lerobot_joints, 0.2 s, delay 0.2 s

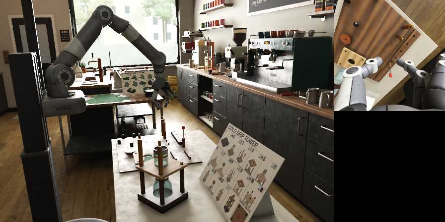R joints -20 36 -14 100 -1 50 -39, 623 101 1034, 3 2 -100, 90 43 4, 38, tips 0 -31 175, 30 125 157, 0 30 178, -30 125 157. Torso joints 886. Base. Camera 119 -1527 1427, 30 92 -25, 95 -32 -4
{"j1.pos": -20.3, "j2.pos": 36.4, "j3.pos": -13.6, "j4.pos": 99.7, "j5.pos": -0.5, "j6.pos": 50.4, "j7.pos": -38.6, "grip.pos": 25, "thumb_x.pos": 0.0, "thumb_y.pos": -31.5, "thumb_z.pos": 175.3, "index_x.pos": 30.3, "index_y.pos": 124.7, "index_z.pos": 157.0, "middle_x.pos": 0.0, "middle_y.pos": 29.6, "middle_z.pos": 177.8, "ring_x.pos": -30.3, "ring_y.pos": 124.5, "ring_z.pos": 157.0, "t1.pos": 885.9, "forward.pos": 0.0, "left.pos": 0.0, "turn_left.pos": 0.0}

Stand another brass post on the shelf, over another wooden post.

{"j1.pos": -24.2, "j2.pos": 45.3, "j3.pos": -12.5, "j4.pos": 91.1, "j5.pos": 1.0, "j6.pos": 49.5, "j7.pos": -33.4, "grip.pos": 25, "thumb_x.pos": 0.0, "thumb_y.pos": -31.6, "thumb_z.pos": 175.3, "index_x.pos": 30.3, "index_y.pos": 124.0, "index_z.pos": 157.3, "middle_x.pos": 0.0, "middle_y.pos": 29.7, "middle_z.pos": 177.8, "ring_x.pos": -30.3, "ring_y.pos": 124.3, "ring_z.pos": 157.2, "t1.pos": 885.7, "forward.pos": 0.0, "left.pos": 0.0, "turn_left.pos": 0.0}
